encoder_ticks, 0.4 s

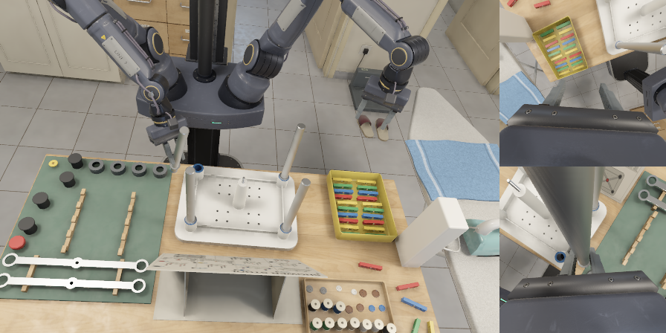R joints 7 30 33 130 -80 25 55, 399 -52 185, 35 28 -89, 59 -81 -2, 24. L joints 11 7 -24 79 -13 83 -61, 358 500 381, 0 0 -100, -44 -90 0, 66. Torso joints 581. Base. Camera 1086 65 1061, -61 10 -79, 0 99 13
2127,2390,2420,3522,1134,2335,2675,24,2177,2129,1773,2948,1897,2990,1356,66,581,0,0,2048

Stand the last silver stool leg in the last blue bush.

2251,2402,2511,3614,675,2220,2900,10,2176,2130,1773,2948,1897,2991,1356,66,581,0,0,2048
